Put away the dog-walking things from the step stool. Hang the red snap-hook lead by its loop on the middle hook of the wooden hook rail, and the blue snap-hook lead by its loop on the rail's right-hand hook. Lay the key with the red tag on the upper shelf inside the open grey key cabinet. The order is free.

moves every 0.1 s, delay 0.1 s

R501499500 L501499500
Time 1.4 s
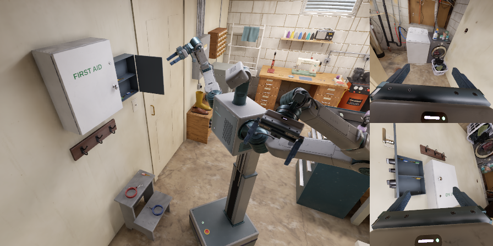C534 R475600583416548474527495404110e548637655 L561595353441538429421488560110e668622375

R501500500 L500500500
R501503500e500504500 L500503500e500504500
R500507500e500508500 L500507500e500508500
R500511500e502512500 L500512500e500513500
R500516500e502516500 L501516500e501517501
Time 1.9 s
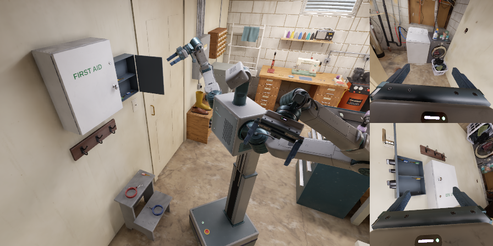C534 R475601583416548474527495404110e548638655 L561596353441538429421488560110e668623374

R501520500e502521500 L501521500e500521501
R501525500e498527500 L501525500e500526500
R501529500e490534500 L501529500e498532496
R500533500e476543500 L501533500e494538490
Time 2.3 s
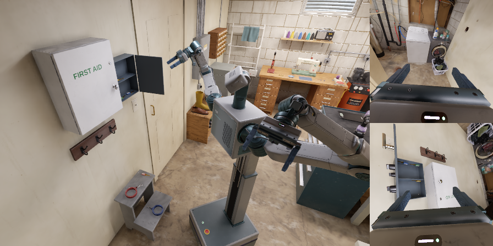C534 R475607583416548474527495404110e548644655 L561602353441538429421488560110e668629374

R500533500e477542500 L500533500e494538490
R499531500e486536500 L499530500e497534494
R499528500e497530500 L499528499e499529499
R501527500e501527500 L501527500e501527501
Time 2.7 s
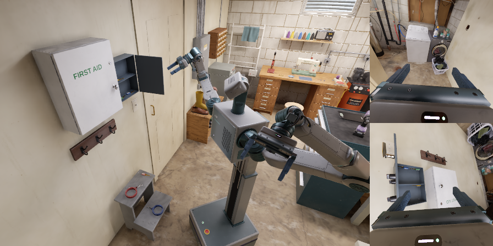C534 R475617583416548474527495404110e541657655 L561612353440538429421488560110e666641371

R502527501e499529500 L503527500e500528500
R502526501e504526500 L503526501e501526502
R501527501e500528500 L501527500e500528500
R500527500e504526500 L500527500e501526502
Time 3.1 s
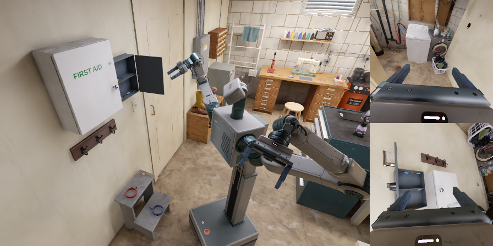C534 R475626583416548474527495404110e541666655 L561621353441538429421488560110e666650371

R500528500e498530500 L500528500e500529499
R500528500e500528500 L500528500e500528500
R501527500e502527500 L501527500e501527501
R501526500e505525500 L501526500e501526502
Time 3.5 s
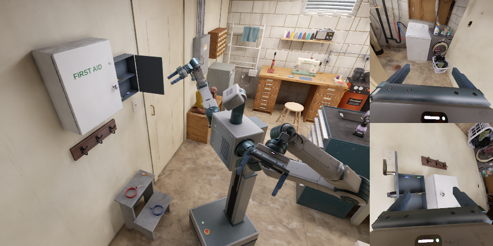C534 R475635583416548474527495404110e541674655 L561630353441538429421488560110e666658371

R501526500e504526500 L501526500e501526502
R501528500e496530500 L501528500e499529499
R501528500e497530500 L501528500e499530499
R500528500e499529500 L500528500e500529500
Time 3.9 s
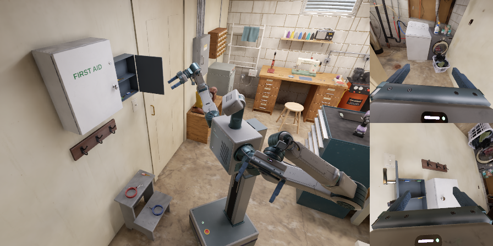C534 R475643583416548474527495404110e542683655 L561638353441538429421488560110e666667372

R500527500e505526500 L500527500e501527502
R501528500e499529500 L501528500e500529500
R501527500e500528500 L501527500e500528500
R501527500e500528500 L501527500e500528500
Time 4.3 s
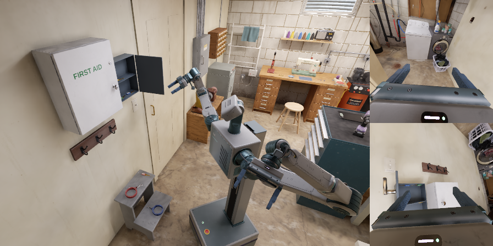C534 R475653583416548474527495404110e542692655 L561648353441538429421488560110e666676372

R500528500e499529500 L500527500e500528500
R500527500e503527500 L500527500e501527502
R501527500e501528500 L501527500e500528501
R501527501e499529500 L501527500e500528500
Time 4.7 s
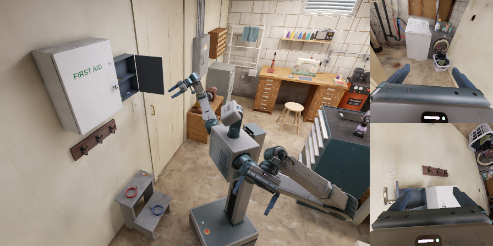C534 R475661583416548474527495404110e541701655 L561656353440538429421488560110e666685372

R501527500e498529500 L501528500e500529499
R500527500e500528500 L501527500e500528500
R500527500e504526500 L500527500e501527501
R500527500e505526500 L500527500e501527502
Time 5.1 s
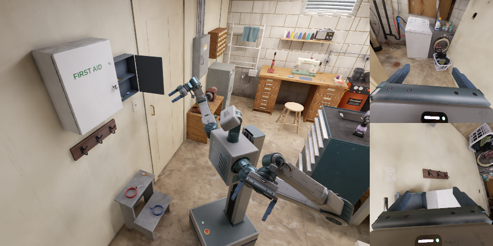C534 R475670583416548474527495404110e541710655 L561665353441538429421488560110e666694371

R501528500e501528500 L501528500e500528501
R501528500e500529500 L501528500e500529500
R501528500e499529500 L501528500e500529500
R500527500e500529500 L500528500e500528500
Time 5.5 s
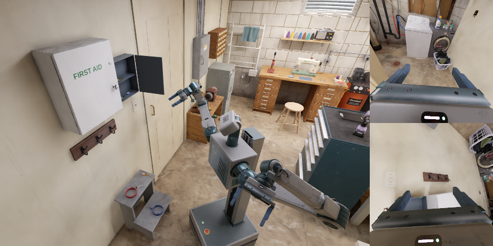C534 R475679583416548474527495404110e542719655 L561674353441538429421488560110e666702372

R501526500e506525500 L500526500e502526503
R501523500e518517500 L501523500e505520508
R501519501e525511500 L501519500e506515511
R501514501e520508500 L502514500e505511509
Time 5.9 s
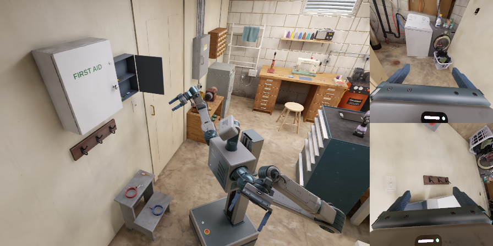C534 R475688583416548474527495404110e543727655 L561683353441538429421488560110e667711372

R501509500e510506500 L501509500e503508505
hold
hold
hold
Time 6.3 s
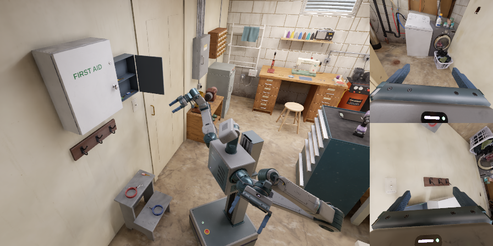C534 R475691583416548474527495404110e549728655 L561686353441538429421488560110e668713375

hold
hold
hold
R500500498500499500500
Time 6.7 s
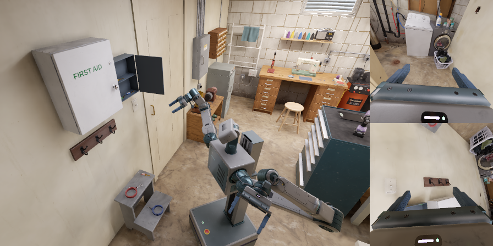C534 R475692583416548474527495404110e548729655 L561687353441538429421488560110e668714375

R497502493499497499500
R494506486498494498500
R491510478497491496500
R489514469495488494500
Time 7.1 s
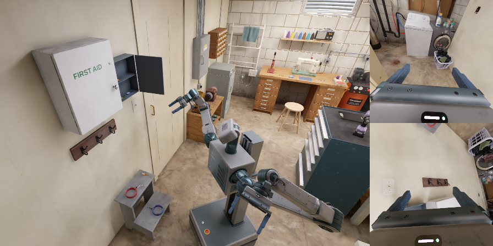C534 R474692582417548472529494405110e547729655 L561687353441538429421488560110e668714375

R487518461493485493500
R487521453491482491500
R487525447488479490500
R489527442485478488500
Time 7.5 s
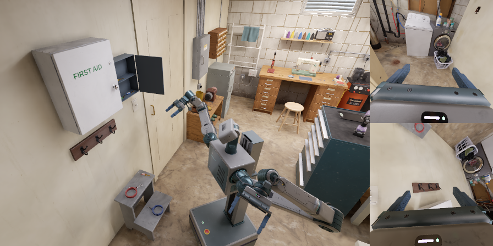C534 R471698570426552457542486411110e541729654 L561687353441538429421488560110e668714375

R492529438482477486500
R494529436479476483500
R498529435476476480500e462521491
R500527437473477478500e462527490
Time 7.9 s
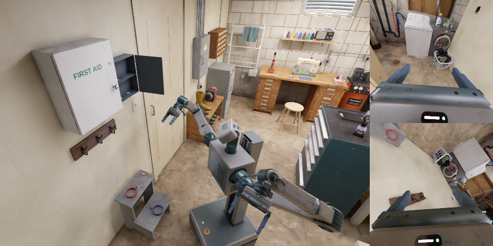C534 R467707552448551432559464427110e528734652 L561687353441538429421488560110e668714375

R501525440469479475500e462534489
R500522445466482472500e463543487
R498520451464485469500e467550486
R493517459462489466500 L501499501
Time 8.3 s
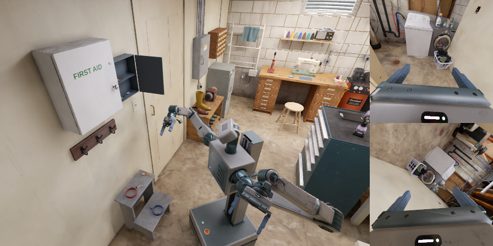C534 R467716532479536409559430459110e516744649 L561687353441538429421488560110e668714375

R486516467460494463500
R477515476458500459500
R465518486456506456500
R453522497457513454500
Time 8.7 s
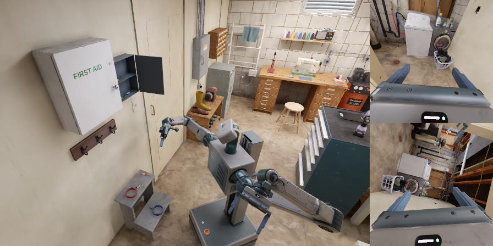C534 R464721520495499400527404500110e508762644 L561687353441538429421488560110e668714375

R444530508460519453500
R440540517466523453500
R440553523472526453500
R445567526478527453500
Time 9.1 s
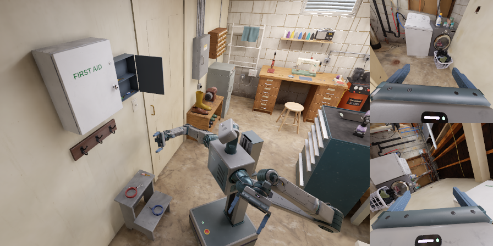C534 R448729520469464412482411543110e510783639 L561687353441538429421488560110e668714375

R453581527484527453500
R464594527489526452500
R477603525494524452500
R492609522497521452500
